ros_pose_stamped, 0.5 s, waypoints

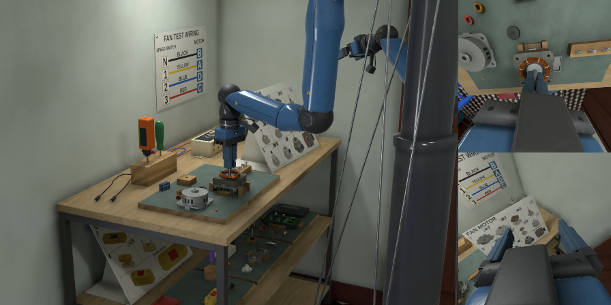R 495 -215 403, 91 0 -42, -1 -100 0, 94. L 385 326 109, 0 0 -100, 33 -94 0, 8. Base. Camera -1265 1230 713, 84 -46 -29, -48 -88 0
right_pose: {position: {x: 0.4952, y: -0.2146, z: 0.4034}, orientation: {x: 0.842, y: -0.003, z: 0.539, w: 0.001}}
right_gripper: {position: 0.0940}
left_pose: {position: {x: 0.3845, y: 0.3259, z: 0.1091}, orientation: {x: -0.986, y: -0.169, z: 0.002, w: 0.001}}
left_gripper: {position: 0.0076}
base: {forward: 0.0000, left: 0.0000, turn_left: 0.000}

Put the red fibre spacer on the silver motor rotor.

right_pose: {position: {x: 0.4955, y: -0.2144, z: 0.4033}, orientation: {x: 0.842, y: -0.003, z: 0.539, w: 0.001}}
left_pose: {position: {x: 0.3840, y: 0.3265, z: 0.1136}, orientation: {x: -0.986, y: -0.169, z: 0.001, w: 0.000}}
left_gripper: {position: 0.0226}
base: {forward: -0.0001, left: 0.0001, turn_left: 0.000}
